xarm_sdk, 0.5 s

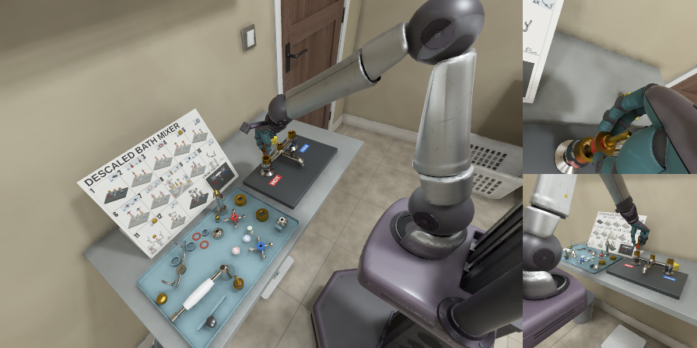R 580 -18 961, 0 0 -100, 90 -43 0, 22, tips 15 28 124, 24 64 125, 6 65 125, -10 43 56, -22 41 51. Base. Camera 121 470 1504, 50 -50 -71, -76 -65 -9
arm.set_servo_cartesian([579.6, -18.4, 960.9, 179.8, 0.0, 64.4])
arm.set_gripper_position(191)
arm.move_thumb(15.5, 28.2, 123.8)
arm.move_index(24.2, 64.3, 125.0)
arm.move_middle(5.7, 65.2, 124.9)
arm.move_ring(-10.1, 43.1, 55.9)
arm.move_little(-21.7, 41.5, 51.3)
base.move(0.0, 0.0, 0.0)

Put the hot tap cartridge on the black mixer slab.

arm.set_servo_cartesian([579.9, -18.9, 938.1, 179.8, 0.1, 64.4])
arm.set_gripper_position(60)
arm.move_thumb(16.2, 40.8, 120.3)
arm.move_index(22.8, 57.3, 123.1)
arm.move_middle(6.4, 58.9, 123.1)
arm.move_ring(-10.2, 43.4, 55.7)
arm.move_little(-21.0, 40.6, 52.1)
base.move(-0.1, 0.0, 0.0)
